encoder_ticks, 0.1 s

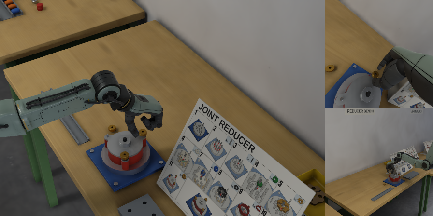R joints -19 11 86 7 -61 -12, 612 225 924, 0 0 -100, 87 49 0, 20, tips 20 29 149, 20 84 150, 8 52 90, -14 48 80. Torso joints 825. Base. Camera 616 -888 1975, 4 75 -66, 100 -5 0
1834,2177,3027,2129,1351,1910,20,20,29,149,20,84,150,8,52,90,-14,48,80,825,0,0,2048

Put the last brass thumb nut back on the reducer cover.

1829,2176,3062,2124,1316,1920,21,20,28,148,19,84,150,8,52,90,-14,48,80,825,0,0,2048
